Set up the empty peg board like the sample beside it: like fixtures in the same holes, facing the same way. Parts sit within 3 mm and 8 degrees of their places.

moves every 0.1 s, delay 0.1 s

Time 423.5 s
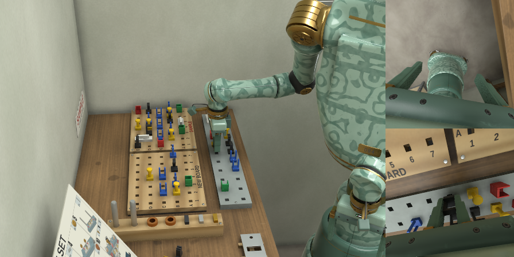C531 R523732602500600499493501600021e593678621 L604723474501600500415501552110e667689500

R495471499500491500500
R489477499500482500500e482491514
R482484498500472500500e476492512
R476491497500462500500e470494508
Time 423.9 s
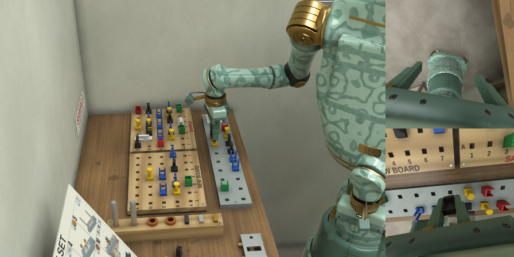C531 R519722602500600499468501595021e586674627 L604723474500600500415501552110e667689500

R472497496499457500500e469496504
R470499496499454500500e468498501
R470500496500453500500e469498499
R470499497500452501500e470497497
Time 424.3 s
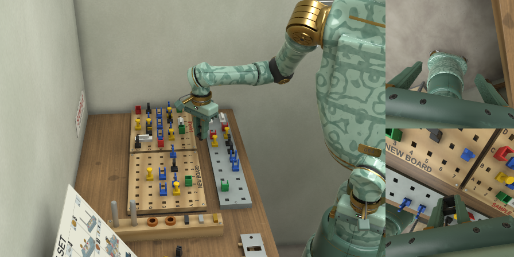C531 R507722600501600498417502555021e573672628 L604723474501600500415501552110e667689500

R470499496500452501500e471497495
R471500496500452501500e471497494
R470500496500451501500e471496494
R470499496500452500500e472495493
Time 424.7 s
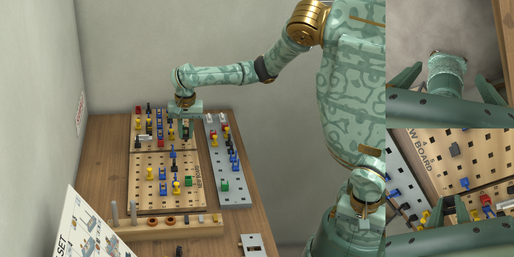C531 R494722599501600499401501489021e561671626 L604723474501600499415501552110e667689500

R470499496500452500500e472495491
R470499496500452501500e474495490
R471499496499451501500e474494490
R471499497500452501500e475492490
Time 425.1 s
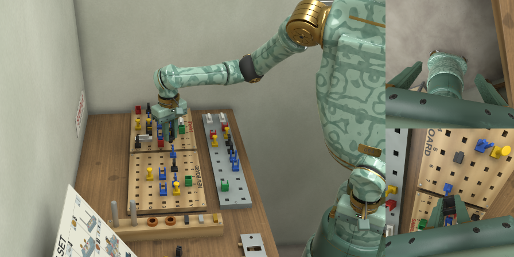C531 R481722597502600499431500427021e549668622 L604723474500600500415501552110e667689500

R470500497500452501500e474491489
R472502497500455501500e476492487
R476504497500460500500e479494487
R482509497500470501500
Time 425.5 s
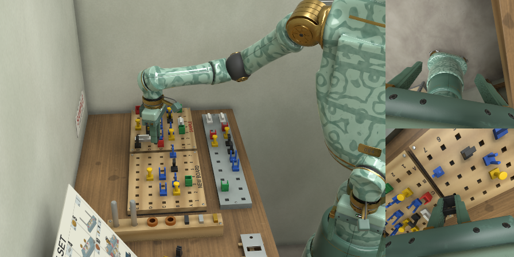C531 R470723596502600499488499401021e538665617 L604723474501600499415501552110e668689500

R489516498500480501500
R495521499500490501500
R498523500499496500500
R500519500
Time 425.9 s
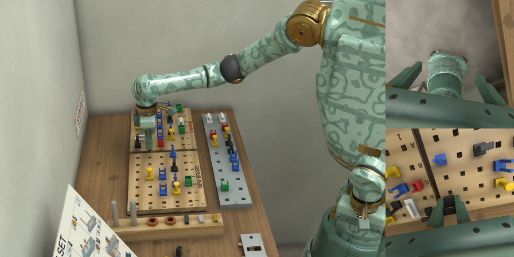C531 R467731595501600499508499400021e536666612 L604723474500600500415501552110e667689500

R501512500
R501505500
hold
R500500500
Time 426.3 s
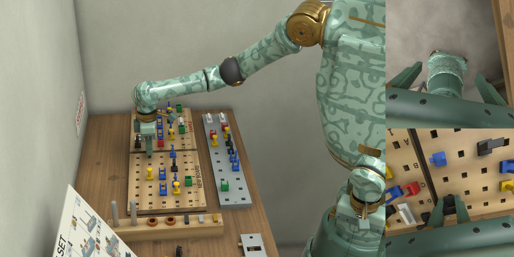C531 R467734595501600499508499400021e536666611 L604723474501600500415501552110e667689500

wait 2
R501500500
R501501500
R501502500
R500503500
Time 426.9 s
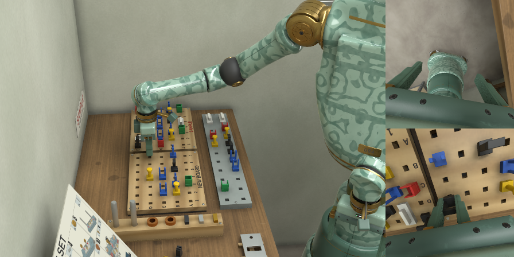C531 R467735595501600499508499400021e536667611 L604723474501600500415501552110e667689500

R500503500
R501503500500500501500
R501504500
R501505500
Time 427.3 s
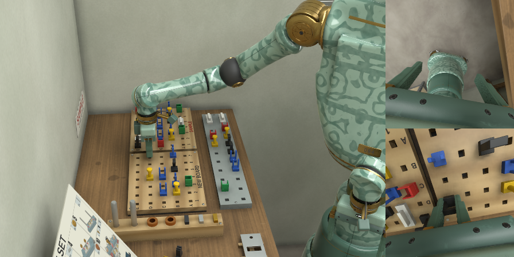C531 R467737595500600499508499400021e536667611 L604723474501600500415501552110e667689500

R501505500
R500505500
R500504500
R500503500
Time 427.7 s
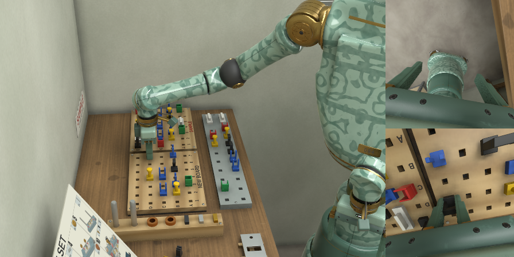C531 R467739595500600499508499400021e536667610 L604723474501600500415501552110e667689500

R500502500
hold
hold
R500500500
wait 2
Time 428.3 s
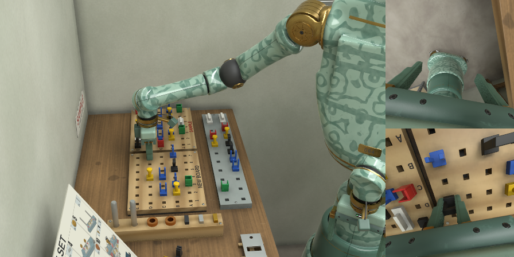C531 R467739595500600499508499400021e536667610 L604723474501600500415501552110e667689500

hold
R500500500500500500510
R500500500500500500506
R500498500
R500491500
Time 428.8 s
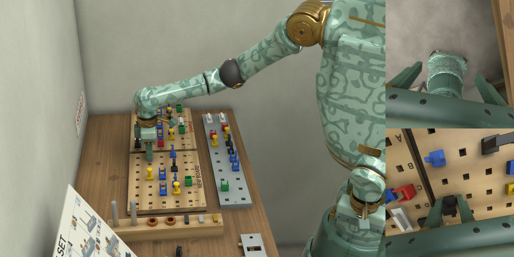C531 R467739595500600499508499400027e536667610 L604723474501600500415501552110e667689500

R501483500
R501473500
R502468501500501499507
R505473503500504499500
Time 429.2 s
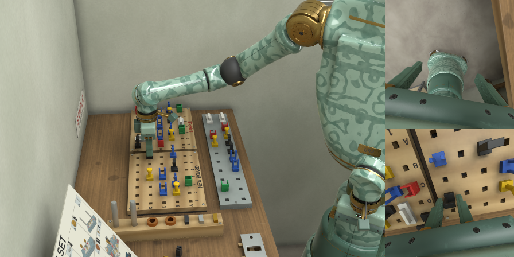C531 R467731595500600499508499400027e536665614 L604723474501600500415501552110e667689500

R512483505500510499500
R524492508500519500500
R535497512500528500500e533510519
R546500516500536499500e543512521
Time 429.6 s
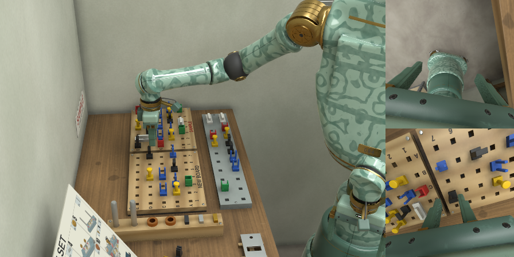C531 R473724597500600499488499401034e544666621 L604723474501600500415501552110e667689500

R552501518500541499500e549510521
R555501519500543499500e552507520
R554500519500544499500e553505517
R554501519500544499500e554503513
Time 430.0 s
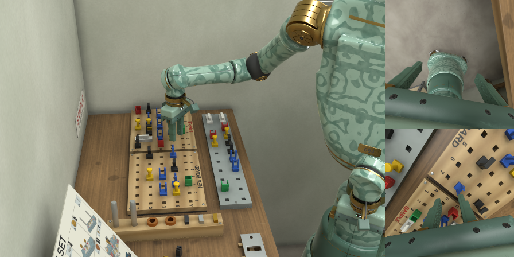C531 R495724605500600499435499424034e566670629 L604723474501600500415501552110e667689500

R554501519500543499500e555501509
R549502517500539499500e551500504
R542505514500534499500e544500499
R531509510500524499500e533502495
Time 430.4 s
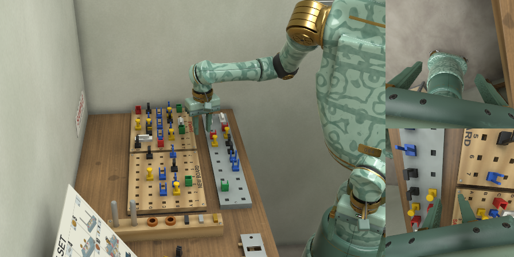C531 R516725613500600499404500474034e588670631 L604723474501600500415501552110e667689500

R519512507501514499500
R509519503500507499500
R503524501
R500525500500500500500
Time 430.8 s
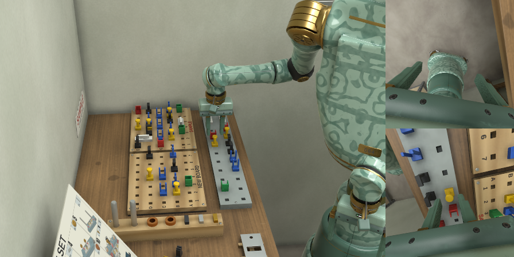C531 R523731615501600499400501493034e593672628 L604723474501600500415501552110e667689500

R500521500
R500515500
R500509499
R500504500
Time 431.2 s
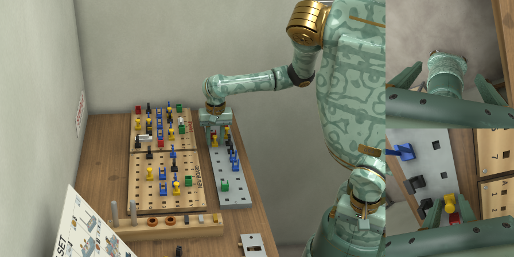C531 R523739615501600499400501492034e593675625 L604723474500600500415501552110e667689500

hold
hold
hold
R501500500500500500466
Re501502497
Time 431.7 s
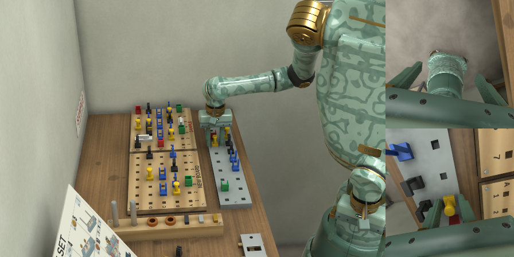C531 R523740615501600499400501492034e593675625 L604723474501600500415501552110e667689500

hold
hold
R500496500
R500491500
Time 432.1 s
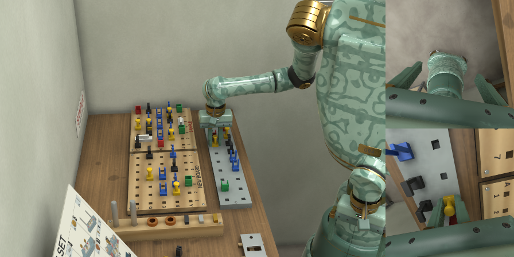C531 R523740615501600499400501492021e593675625 L604723474501600500415501552110e667689500

R500482500
R500474500
R497470498e496491511
R493470495e490492511
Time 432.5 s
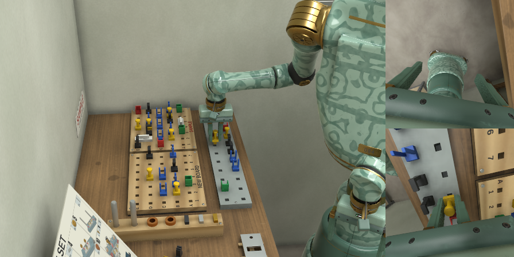C531 R523731615501600499400501492021e593672629 L604723474501600500415501552110e667689500

R486475489
R477482482
R468490475500500500500
R462496470e454505492
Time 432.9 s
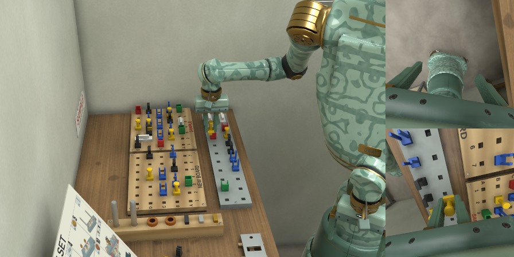C531 R515722609501600499400501492021e581670632 L604723474500600500415501552110e667689500

R458499467e451507485
R458500466e452505482
R461501468e456504481
R465503472e463504480
